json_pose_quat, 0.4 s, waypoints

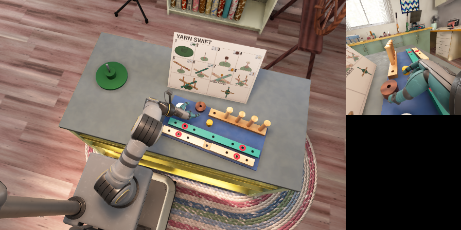R 506 -200 68, 68 -46 -56, -56 -83 0, 44, tips 13 0 105, 12 78 106, 6 37 62. Base. Camera 44 -230 1184, 34 10 -94, 27 -96 0
{"arm": {"position": [0.506, -0.200, 0.068], "rotation": [0.136, 0.846, -0.259, 0.446], "gripper": 0.044, "thumb": [0.013, 0.000, 0.105], "index": [0.012, 0.078, 0.106], "middle": [0.006, 0.037, 0.062]}, "base": [0.000, 0.000, 0.000]}

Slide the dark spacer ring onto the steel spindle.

{"arm": {"position": [0.541, -0.228, 0.028], "rotation": [0.136, 0.849, -0.262, 0.439], "middle": [0.005, 0.037, 0.062]}}
